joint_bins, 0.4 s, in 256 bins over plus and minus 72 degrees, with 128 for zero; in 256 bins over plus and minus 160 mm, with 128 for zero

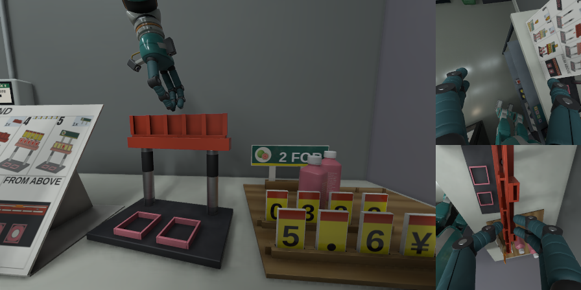R joints 142 -4 132 70 45 95 -152, 506 -248 290, -17 -21 -96, 52 -85 10, 16, tips 0 -17 145, 12 16 147, -12 16 147. L joints 108 102 -51 122 -75 95 -19, 390 323 375, 50 1 -86, 30 -94 17, 126, tips 0 75 145, 12 -74 147, -12 -74 147. Torso joints 471. Base. Head -46 6. Camera 172 -66 226, 69 -71 -11, -72 -70 0

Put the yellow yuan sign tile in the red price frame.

133 134 119 148 125 127 131 37 128 127 128 128 129 128 128 128 128 128 128 128 128 128 128 128 255 128 128 128 128 128 128 128 128 128 128 128 128 128 128 128
